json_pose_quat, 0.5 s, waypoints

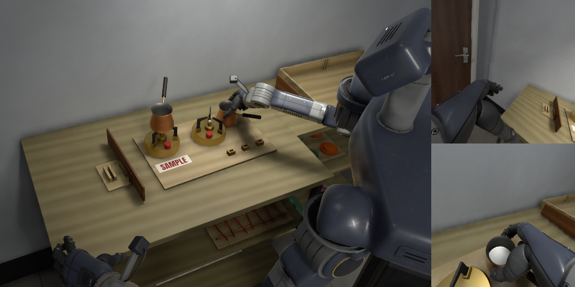R 495 -518 70, 53 6 -85, 10 -99 0, 71, tips 15 5 124, 24 91 125, 6 90 125, -10 40 66, -21 39 60. L 521 311 268, 31 -72 -62, -95 -24 -20, 96, tips 15 12 123, 21 -106 124, 4 -106 125, -13 -107 122, -28 -104 102. Base. Camera 160 736 1052, 21 -72 -67, -93 -35 8
{"right": {"position": [0.495, -0.518, 0.070], "rotation": [0.015, -0.960, -0.048, -0.275], "gripper": 0.071, "thumb": [0.015, 0.005, 0.124], "index": [0.024, 0.091, 0.125], "middle": [0.006, 0.090, 0.125], "ring": [-0.010, 0.040, 0.066], "little": [-0.021, 0.039, 0.060]}, "left": {"position": [0.521, 0.311, 0.268], "rotation": [0.189, 0.682, -0.588, 0.391], "gripper": 0.096, "thumb": [0.015, 0.012, 0.123], "index": [0.021, -0.106, 0.124], "middle": [0.004, -0.106, 0.125], "ring": [-0.013, -0.107, 0.122], "little": [-0.028, -0.104, 0.102]}, "base": [0.000, 0.000, 0.000]}

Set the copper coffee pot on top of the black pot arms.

{"right": {"position": [0.495, -0.518, 0.071], "rotation": [0.012, -0.961, -0.050, -0.272], "gripper": 0.055, "thumb": [0.015, 0.012, 0.124], "index": [0.024, 0.083, 0.125], "middle": [0.006, 0.083, 0.125], "ring": [-0.010, 0.040, 0.067], "little": [-0.021, 0.039, 0.059]}, "left": {"position": [0.521, 0.310, 0.269], "rotation": [0.189, 0.682, -0.588, 0.392]}}
